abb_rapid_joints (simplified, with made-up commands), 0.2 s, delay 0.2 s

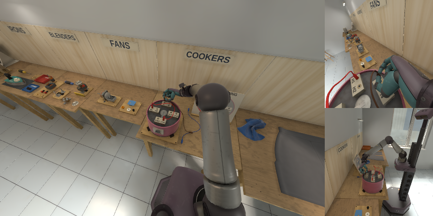R joints -33 53 -14 76 -97 -65 123, 506 424 204, -59 47 -65, 63 78 0, 1, tips 17 34 106, 19 56 108, 7 45 63, -10 43 56, -22 41 51. Torso joints 696. Base. Camera 10 190 795, 55 28 -78, 45 -89 0
MoveAbsJ [-33.2,53.2,-14.2,75.7,-97.0,-64.8,122.7], v10, fine, tool0;
g_MoveTo 1.2;
Set_thumb [17.1,34.4,106.1];
Set_index [18.9,56.3,108.1];
Set_middle [6.8,44.9,63.1];
Set_ring [-10.1,43.2,55.7];
Set_little [-21.7,41.5,51.1];
Set_torso [695.8];
Set_base [0.0,0.0,0.0];

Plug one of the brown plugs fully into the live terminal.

MoveAbsJ [-33.7,53.7,-14.7,75.3,-98.0,-64.8,124.2], v10, fine, tool0;
g_MoveTo 0.0;
Set_thumb [17.5,39.4,104.0];
Set_index [20.0,49.0,103.5];
Set_ring [-10.1,42.9,55.6];
Set_little [-21.1,40.8,51.2];
Set_base [0.0,-0.1,0.0];
